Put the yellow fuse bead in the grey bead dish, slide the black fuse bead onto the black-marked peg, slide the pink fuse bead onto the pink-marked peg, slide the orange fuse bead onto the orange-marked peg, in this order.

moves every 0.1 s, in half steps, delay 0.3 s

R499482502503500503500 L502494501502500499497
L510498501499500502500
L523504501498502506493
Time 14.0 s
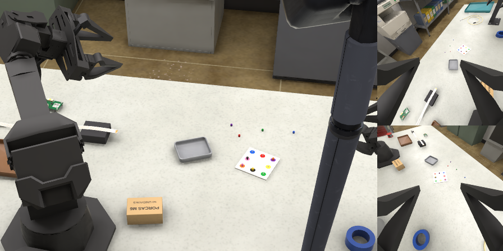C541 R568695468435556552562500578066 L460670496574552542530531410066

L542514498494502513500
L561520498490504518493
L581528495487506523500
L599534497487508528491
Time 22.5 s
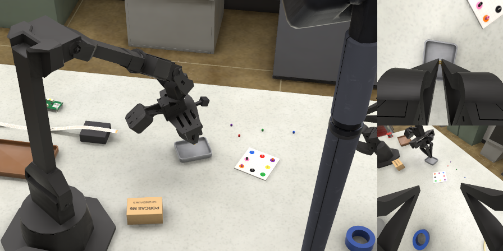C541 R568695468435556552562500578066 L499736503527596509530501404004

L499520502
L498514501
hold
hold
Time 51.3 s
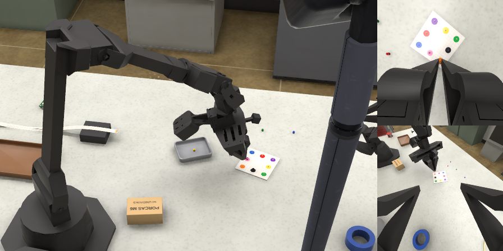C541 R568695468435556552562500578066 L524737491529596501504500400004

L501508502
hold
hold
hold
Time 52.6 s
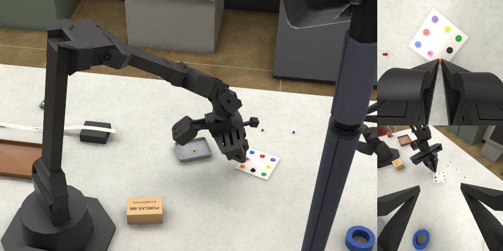C541 R568695468435556552562500578066 L525739491531595503504502400004

hold
hold
L509492505
hold
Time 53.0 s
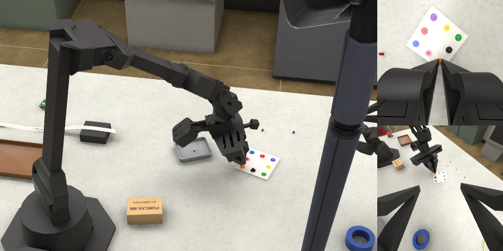C541 R568695468435556552562500578066 L525740490530595502504501400004

hold
L511494505
L510498507
L510500507
L510500509
L510498509
hold
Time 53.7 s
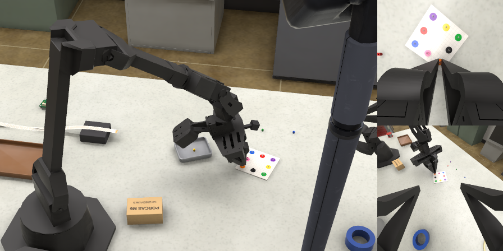C541 R568695468435556552562500578066 L525740490530595502504501400004

hold
hold
hold
L508492509502500499510
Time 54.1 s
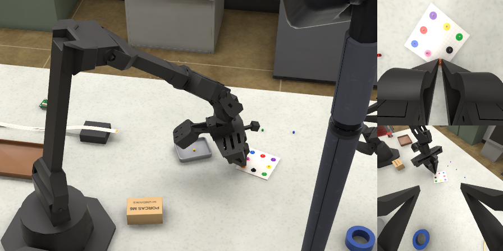C541 R568695468435556552562500578066 L525741490531595502504501400004

hold
L508490507
L508488507
L509486505
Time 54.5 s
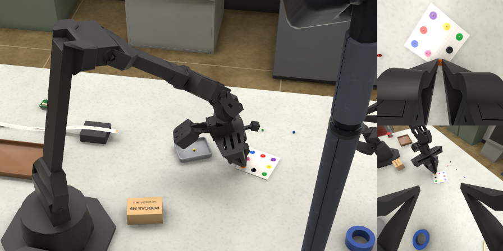C541 R568695468435556552562500578066 L525741491530595502504501400014

L511484505
L512476508
L516466509501500496500
L518444510
L520420510502500494516
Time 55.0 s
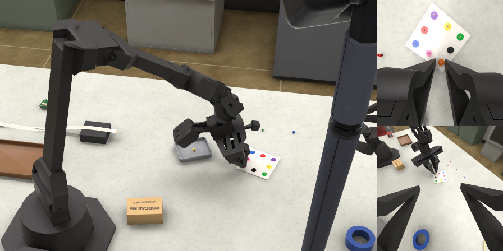C541 R568695468435556552562500578066 L525740491530595502504501400014

L512392508
L503368503505500491533
L485360495
L467362486507498492531
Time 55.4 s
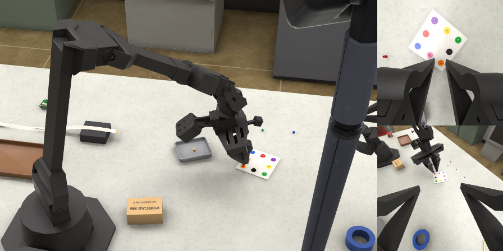C541 R568695468435556552562500578066 L526735491528596500504499400027

L451376477
L440396471
L440424471
L449446476
